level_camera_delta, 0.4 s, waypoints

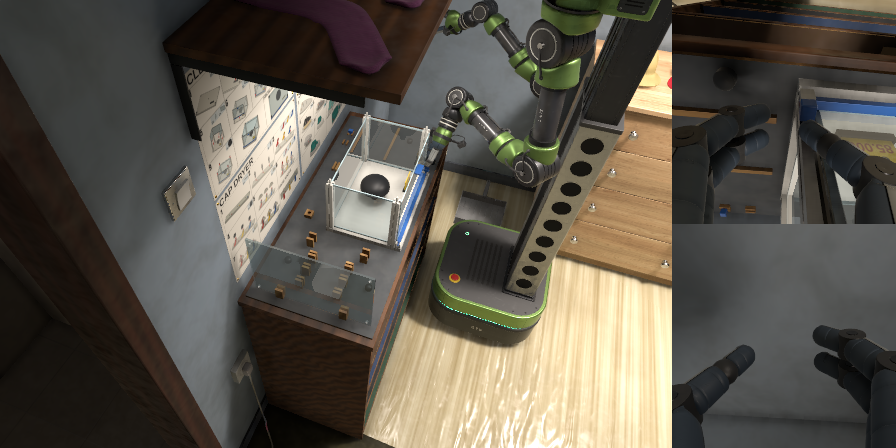R 338 977 1871, -88 3 46, -9 -99 -10, 46, tips 0 -32 145, 12 31 147, -12 31 146. L 325 1224 1335, -22 97 9, -36 0 -93, 22, tips 0 21 145, 12 -19 146, -12 -19 146. Base. Camera 2105, 0 76 65, 100 0 0

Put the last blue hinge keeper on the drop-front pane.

R500500500500500500499t500500500i500501500m500500500 L528475488515500494499t500500500i500500500m500500500 B500500500
